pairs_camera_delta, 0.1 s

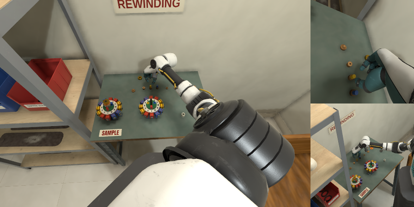R -31 -140 896, 0 56 83, -85 -43 30, 11, tips 15 28 124, 15 66 126, 6 43 74, -10 40 66, -22 39 59. Base. Head -45 55. Camera 1528, 0 -57 -82

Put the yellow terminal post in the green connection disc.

position x=+0 y=+7 z=+10 rotation rx=+0.0 ry=+0.1 rz=+0.0 grip=-1 thumb thumb_x=+0 thumb_y=+0 thumb_z=+0 index index_x=+0 index_y=+0 index_z=+0 middle middle_x=+0 middle_y=+0 middle_z=+0 ring ring_x=+0 ring_y=+0 ring_z=+0 little little_x=+0 little_y=+0 little_z=+0 | base forward=+0 left=+0 turn_left=+0.0
